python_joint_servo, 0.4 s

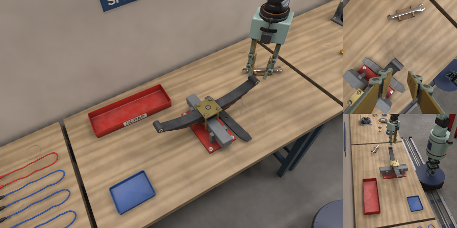R joints -22 31 100 1 49 76, 730 282 258, -1 1 -100, -82 -57 0, 46. Torso joints 158. Base. Camera 228 890 960, 57 -23 -79, -48 -87 -9
arm.servo_j([-0.376, 0.539, 1.747, 0.023, 0.863, 1.324])
arm.gripper.move(0.046)
torso.move(0.158)
base.move(0.000, 0.000, 0.000)

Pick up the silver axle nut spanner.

arm.servo_j([-0.243, 0.623, 1.700, 0.003, 0.817, 1.670])
